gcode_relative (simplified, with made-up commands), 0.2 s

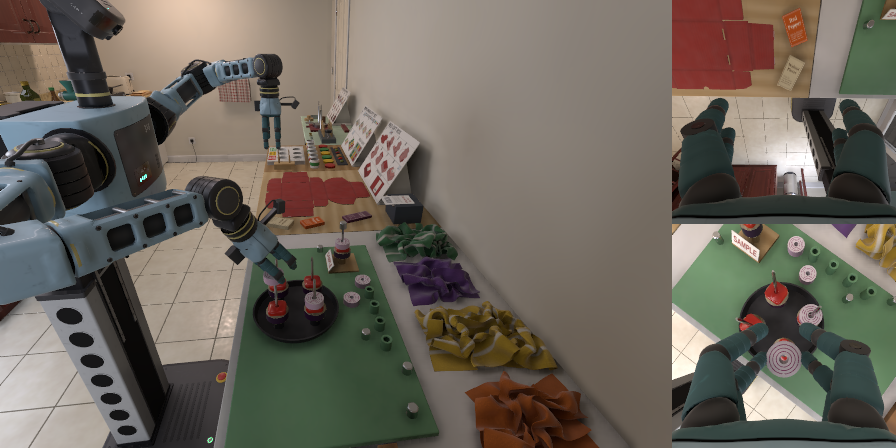R 421 -229 1039, 40 31 -86, 60 -80 -1, 31, tips 19 -24 131, 19 24 131, -19 25 131, -19 -26 131. L 402 304 1170, 0 0 -100, 0 -100 0, 112, tips 19 66 131, 19 -66 131, -19 -66 131, -19 66 131. Base. Camera 455 -787 1444, 13 87 -48, 99 -14 2

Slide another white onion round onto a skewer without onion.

T1 G91 G1 X0.1 Y0.3 Z-0.5
T1 M100 (middle) 0.0 -1.1 -0.1
